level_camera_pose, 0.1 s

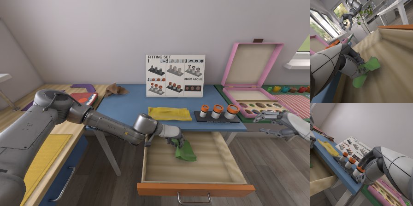R 470 394 339, -32 77 56, -38 -64 66, 28, tips 15 29 134, 26 73 135, 6 73 136, -11 44 71. L 119 546 335, 34 94 0, -94 34 0, 0, tips 17 -43 133, 25 -60 135, 6 -58 134, -11 -47 60. Base. Head 0 38. Camera 1256, 0 62 79, 100 0 0
R617599335468577556462436566028t500500500i500500500m500500500r500500500 L530636334534594500406534500000t500500500i500500500m500500500r500500500 B500500500 E500500

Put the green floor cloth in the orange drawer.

Rt500501500i500501500 L528637334531595500405531500001t500496498i500502499m500500499
